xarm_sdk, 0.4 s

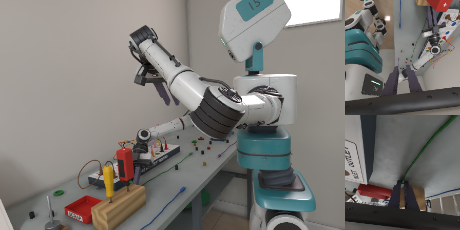R 548 199 867, -2 71 -70, -100 -3 0, 11. L 348 205 1234, -6 -70 -71, 100 -9 0, 24. Base. Camera 115 989 1324, 28 -94 -17, -96 -28 -6
right.set_servo_cartesian([548.3, 198.7, 867.0, -180.0, 45.4, -88.1])
right.set_gripper_position(73)
left.set_servo_cartesian([348.2, 204.8, 1234.4, 180.0, 44.7, 85.1])
left.set_gripper_position(159)
base.move(0.0, 0.0, 0.0)

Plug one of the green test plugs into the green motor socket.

right.set_servo_cartesian([553.3, 189.5, 911.5, -178.7, 44.4, -86.9])
right.set_gripper_position(1)
left.set_servo_cartesian([348.8, 205.0, 1234.3, 180.0, 44.7, 85.1])
